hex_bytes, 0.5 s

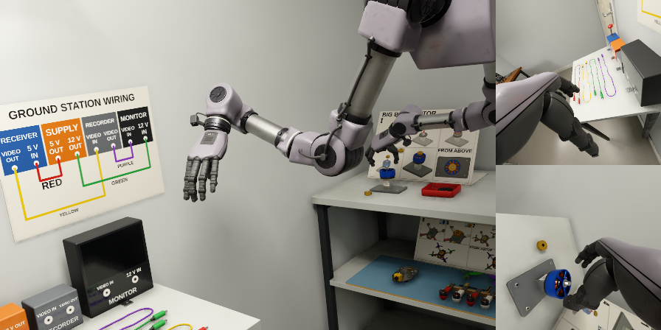R 465 401 1771, 18 85 49, -94 0 35, 68, tips 15 5 124, 24 88 125, 5 88 125, -12 41 59, -28 40 54. L -140 262 1106, -9 100 4, 39 0 92, 96, tips 15 12 123, 26 -105 124, 5 -106 125, -16 -106 122, -40 -102 103. Base. Camera 516, -2 19 98, 99 12 0

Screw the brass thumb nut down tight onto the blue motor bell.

AABA817A7818C9682947A8008008008008008008008008008037EE83E8067EB83C800800800800800800000800800800800800800800800800800800800800800800800800800
